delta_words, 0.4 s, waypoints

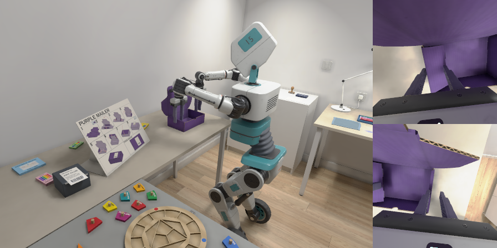R 113 649 1772, -1 100 -1, 63 1 77, 32. L -31 668 1591, 0 100 0, 64 0 76, 56. Base. Camera 734, 2 40 92, 100 -4 0

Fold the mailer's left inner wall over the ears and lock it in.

R down 11 tipright 1 open 1 L left 6 down 37 near 2 tipaway 0 close 17 B500500500
